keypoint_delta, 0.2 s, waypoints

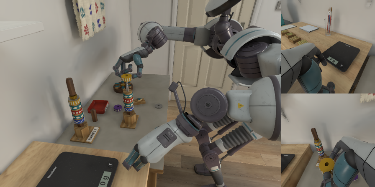R -72 345 738, -14 75 -64, -97 3 24, 26, tips 24 26 134, 25 89 135, 9 56 78. L -12 422 352, -35 87 35, 69 -1 72, 36, tips 23 -19 141, 23 -97 143, 8 -54 93. Camera 605, -1 50 86, 100 2 0

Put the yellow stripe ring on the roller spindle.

R500518502486500501516499494t501510496i501491498m500500500 L500500500497500496503500503t500500500i500499501m500499500
